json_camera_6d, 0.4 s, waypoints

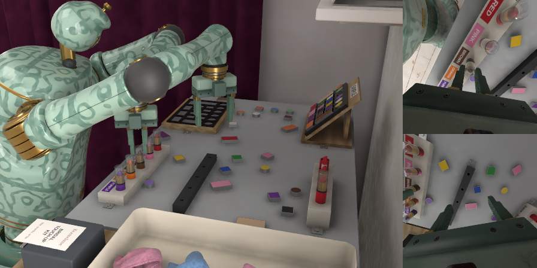R 35 -41 1193, 1 92 39, 94 -14 31, 80. L -172 41 1204, 2 92 39, 100 -4 5, 23. Base. Camera 590, 0 -92 -39
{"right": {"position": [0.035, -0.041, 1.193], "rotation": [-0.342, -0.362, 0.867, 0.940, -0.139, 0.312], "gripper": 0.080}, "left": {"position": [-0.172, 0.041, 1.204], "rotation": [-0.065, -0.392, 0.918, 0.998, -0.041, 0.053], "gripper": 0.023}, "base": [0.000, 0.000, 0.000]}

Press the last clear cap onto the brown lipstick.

{"right": {"position": [0.034, -0.041, 1.193], "rotation": [-0.344, -0.361, 0.867, 0.939, -0.139, 0.315], "gripper": 0.080}, "left": {"position": [-0.172, 0.055, 1.211], "rotation": [-0.064, -0.391, 0.918, 0.998, -0.041, 0.052], "gripper": 0.000}, "base": [0.000, 0.000, 0.000]}
